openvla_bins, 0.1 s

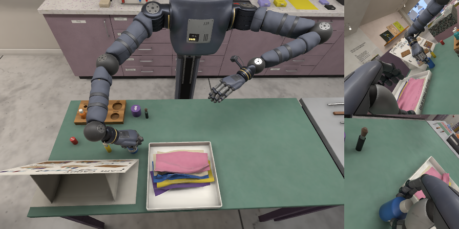R -187 136 840, -2 59 81, 94 -27 23, 37, tips 15 19 124, 24 71 125, 6 71 125, -10 40 58, -21 40 53. L 202 -78 837, -46 75 47, 69 -3 72, 65, tips 15 -7 124, 21 -87 126, 4 -87 125, -12 -88 121, -27 -89 109. Base. Camera 826, 3 -59 -80

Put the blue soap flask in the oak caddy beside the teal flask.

128 125 126 128 129 129 59 128 128 128 128 128 128 128 128 128 128 128 128 128 128 128 128 128 128 128 128 128 173 128 128 128 128 128 128 128 128 128 128 128 128 128 128 128 128 128 128
